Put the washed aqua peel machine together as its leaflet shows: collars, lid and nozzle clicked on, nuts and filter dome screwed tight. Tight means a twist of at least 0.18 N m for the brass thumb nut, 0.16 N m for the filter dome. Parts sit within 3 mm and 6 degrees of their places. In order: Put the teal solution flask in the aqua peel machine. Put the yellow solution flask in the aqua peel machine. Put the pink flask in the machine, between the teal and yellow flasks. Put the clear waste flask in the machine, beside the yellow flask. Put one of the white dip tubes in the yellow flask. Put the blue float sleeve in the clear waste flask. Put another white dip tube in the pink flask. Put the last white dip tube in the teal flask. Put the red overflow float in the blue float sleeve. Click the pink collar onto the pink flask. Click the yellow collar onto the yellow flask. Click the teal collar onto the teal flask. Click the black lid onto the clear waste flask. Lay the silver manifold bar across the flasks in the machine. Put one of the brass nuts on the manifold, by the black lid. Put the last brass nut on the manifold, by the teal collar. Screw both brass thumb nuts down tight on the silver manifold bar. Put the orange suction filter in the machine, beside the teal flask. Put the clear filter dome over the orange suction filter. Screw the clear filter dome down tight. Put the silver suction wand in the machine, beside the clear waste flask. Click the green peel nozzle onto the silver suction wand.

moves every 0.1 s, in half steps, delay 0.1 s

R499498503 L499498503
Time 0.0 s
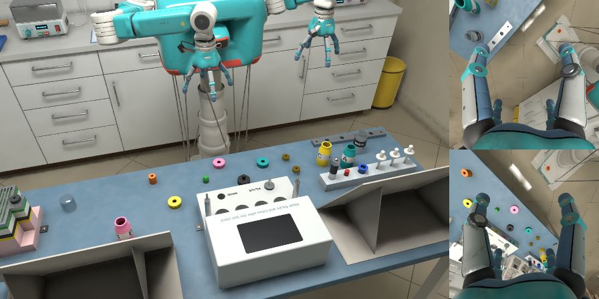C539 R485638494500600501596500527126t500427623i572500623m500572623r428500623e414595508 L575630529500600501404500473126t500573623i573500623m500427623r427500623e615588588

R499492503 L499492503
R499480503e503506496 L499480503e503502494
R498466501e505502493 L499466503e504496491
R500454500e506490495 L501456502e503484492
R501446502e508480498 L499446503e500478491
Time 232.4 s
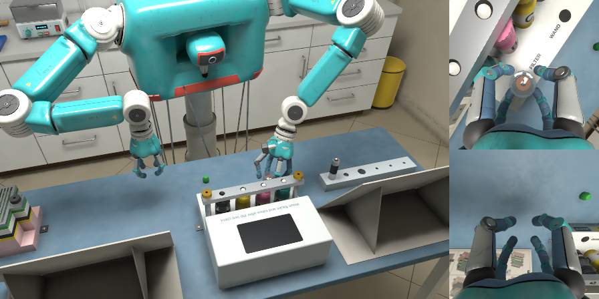C539 R443674439499600501586501448038t500474623i526500623m500526623r474500623e371617430 L529684440473590466405469492049t500531623i531500623m500469623r470500623e587583481

L493496499498398501500e486570494
L496498500498398501500m500501500
L496498500500398500500m500501500e453550475
L496500500500400500500
L495498498499400498500
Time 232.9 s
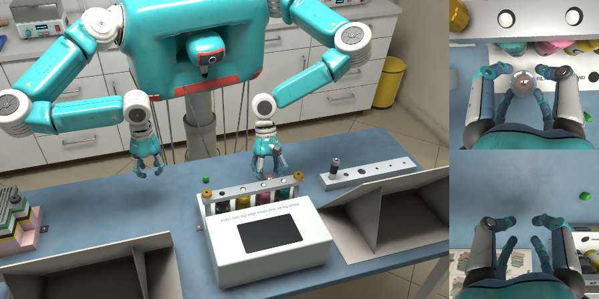C539 R443674439499600501586501448038t500474623i526500623m500526623r474500623e371617430 L530683439513590459453469417052t500532623i532500623m500467623r467500623e584601480

L496498500499400498500
L497496499500400500500e447536485
L499496498500402500500
L499498498499410498500t500497500i496500500m500503500r503500500
L498498501499432498500t500495500i495500500m500510500r510500500
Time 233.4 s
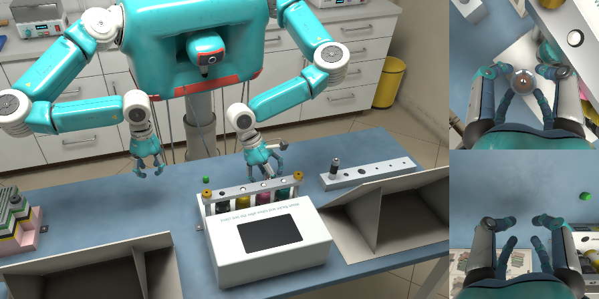C539 R443674439499600501586501448038t500474623i526500623m500526623r474500623e371617430 L530683439541590487540470413052t500532623i532500623m500467623r467500623e570612475

L498498501500456500500i495500500m500505500r507500500
Lt500495500i495500500m500505500
L501498502498502501500t500500501i495500500m500504500r500500499
L501498502498524501500t500496499i494500498m500506498r506500498
L501498502500544500500t500487494i483500492m500517492r519500492
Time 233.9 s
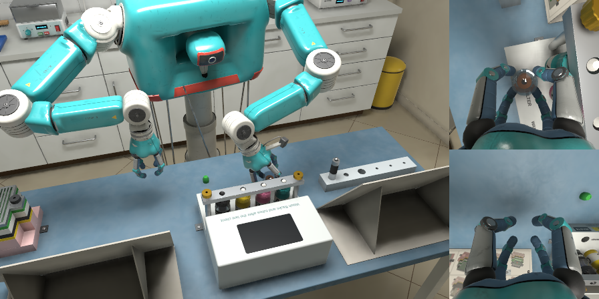C539 R443674439499600501586501448038t500474623i526500623m500526623r474500623e371617430 L529683439543590502567470432040t500528624i527500624m500474623r473500623e565616475

L501496502499566498500t500483492i478500489m500522489r524500489
L501496502499582498500m500521490
L501496502500590500500t500484493i477500489m500522489r523500489
L501496502500592500500t500482492i474500487m500525488r525500488
L503496501499594498500t500480490i471500484m500528485r528500485
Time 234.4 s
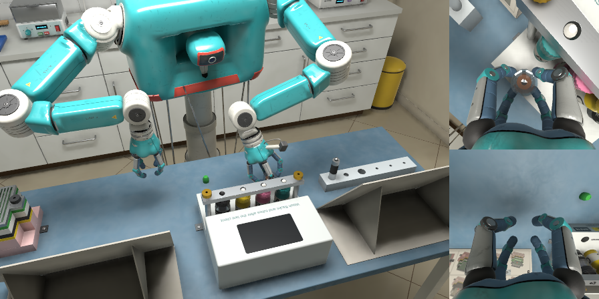C539 R443674439499600501586501448038t500474623i526500623m500526623r474500623e371617430 L530684439535590476513470406036t500526622i525500623m500476622r476500622e574610476

L503496501499594498500i470500483m500529484r529500484e549456517
L502496499499592498500t500480490
L504496498497592499500
L504496498498592501500e538452521
L504496498500592500500
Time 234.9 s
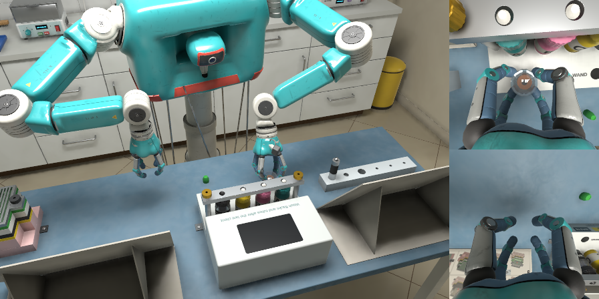C539 R443674439499600501586501448038t500474623i526500623m500526623r474500623e371617430 L530684439504590457436470430036t500525622i525500623m500476622r476500622e587599482

L502496499497594499500e512440505
L502496499497592499500
L499496498500584500500e458418472
L498496501498576501500
L497496499496568502500
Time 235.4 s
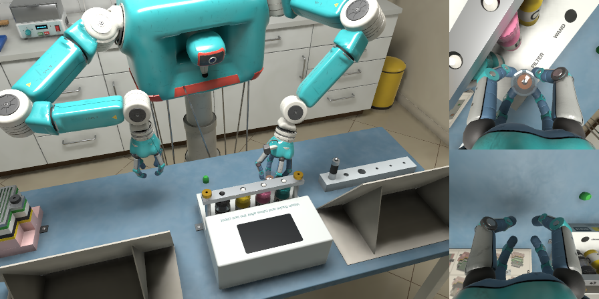C539 R443674439499600501586501448038t500474623i526500623m500526623r474500623e371617430 L530684439471591470405470502035t500525622i525500623m500477622r476500622e586580480

L496494497498558501500e385444456
L497492499498546501500e434480478
L498494501499524503500e484498495
hold
hold
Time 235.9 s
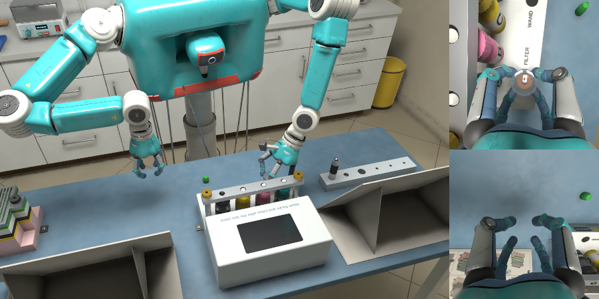C539 R443674439499600501586501448038t500474623i526500623m500526623r474500623e371617430 L531684439460590486416469545035t500525622i525500623m500477622r476500622e564568471

L496494502498500501500
Lt500486494i479500490m500520491r520500491
L497494504499498503500t500497499i495500499m500505499r505500499
L497494504499492503500t500501500i501500500m500499500r499500500
L497494504498482501500t500502500i502500500m500498500r498500500
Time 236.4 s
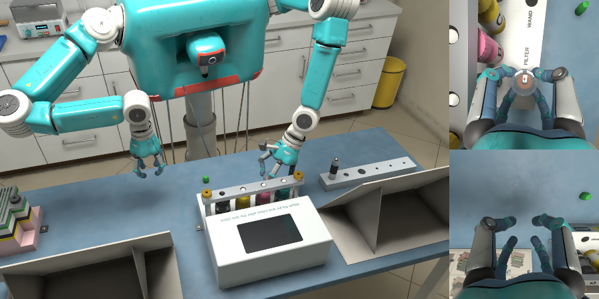C539 R443674439499600501586501448038t500474623i526500623m500526623r474500623e371617430 L531684439460590486416469545037t500526623i525500623m500476622r476500622e564568471

L496496502498466501500t500503500i503500500m500498500r497500500
L494500505501442502500t500505500i505500500m500496500r496500500e601546538
L495500507501422502500m500495500r495500500e626588556
L498498505500408500500m500495499e603608555
L501496502500400500500i502500500e552598534
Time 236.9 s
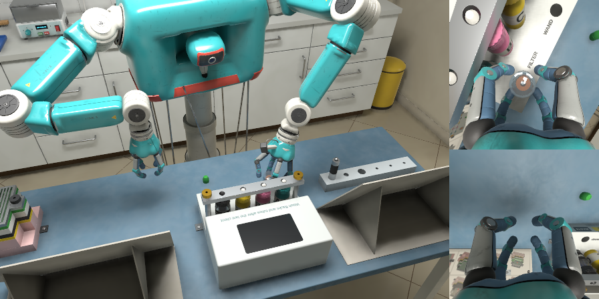C539 R443674439499600501586501448038t500474623i526500623m500526623r474500623e371617430 L529684440469590470405469506049t500531623i531500623m500469623r470500623e584578479

L496498500498398501500m500499500
L493498499497398499500e478568489
L494498501499400498500
L495498498500400500500
L496498500500398500500e447548476
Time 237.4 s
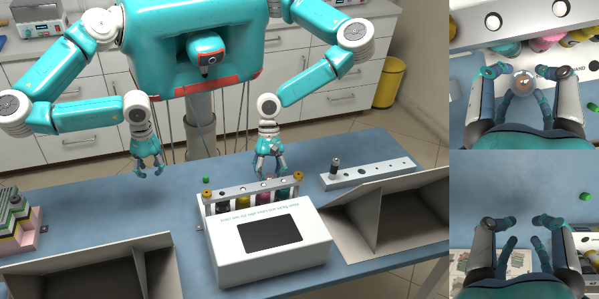C539 R443674439499600501586501448038t500474623i526500623m500526623r474500623e371617430 L530683439507590457440469426052t500532623i532500623m500467623r467500623e586599481

L496498500499400498500
L496498497499400498500
L497498499500400500500
L497496499498404501500
L499498498499414498500t500496501i495500500m500504501r504500501
